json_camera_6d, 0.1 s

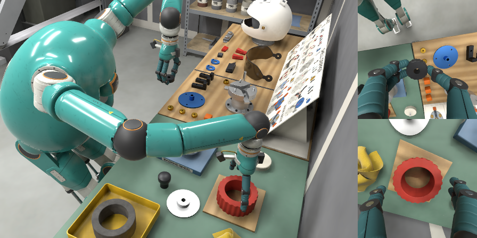R 180 196 909, -4 77 64, -1 -64 77, 126, tips 0 -76 145, 12 74 147, -12 74 147. L -38 -161 1187, -4 77 64, 59 -50 64, 34, tips 0 26 145, 12 -25 146, -12 -25 146. Base. Camera 800, 4 -78 -63
{"right": {"position": [0.180, 0.196, 0.909], "rotation": [-0.999, -0.024, -0.031, -0.009, -0.636, 0.771], "gripper": 0.126, "thumb": [0.000, -0.076, 0.145], "index": [0.012, 0.074, 0.147], "middle": [-0.012, 0.074, 0.147]}, "left": {"position": [-0.038, -0.161, 1.187], "rotation": [-0.809, -0.401, 0.430, 0.587, -0.499, 0.638], "gripper": 0.034, "thumb": [0.000, 0.026, 0.145], "index": [0.012, -0.025, 0.146], "middle": [-0.012, -0.025, 0.146]}, "base": [0.000, 0.000, 0.000]}

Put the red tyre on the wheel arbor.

{"right": {"position": [0.178, 0.210, 0.921], "rotation": [-0.999, -0.024, -0.031, -0.008, -0.638, 0.770], "gripper": 0.126, "thumb": [0.000, -0.076, 0.145], "index": [0.012, 0.073, 0.147], "middle": [-0.012, 0.074, 0.147]}, "left": {"position": [-0.039, -0.161, 1.187], "rotation": [-0.809, -0.402, 0.430, 0.587, -0.499, 0.638], "gripper": 0.020, "thumb": [0.000, 0.003, 0.136], "index": [0.012, -0.007, 0.140], "middle": [-0.012, -0.007, 0.140]}, "base": [0.000, 0.000, 0.000]}
